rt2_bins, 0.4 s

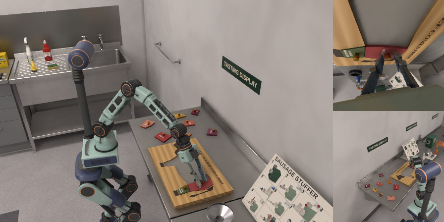R 518 -468 59, 32 -46 -83, 83 56 0, 34. Base. Camera 155 -1556 1142, 15 85 -50, 98 -19 -2

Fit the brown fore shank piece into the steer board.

0 127 132 145 128 128 132 192 128 128 128
